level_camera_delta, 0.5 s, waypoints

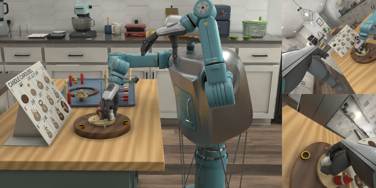R -136 556 1490, 0 100 1, -52 1 -86, 40, tips 16 20 124, 24 74 125, 7 75 125. L 67 246 1248, -26 97 4, 96 26 -12, 96, tips 15 12 123, 21 -106 124, 4 -106 125. Base. Camera 626, 0 30 96, 100 0 0

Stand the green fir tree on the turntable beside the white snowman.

R500419500500500500501t499500500i500500500m500499500 L500500500 B500500500
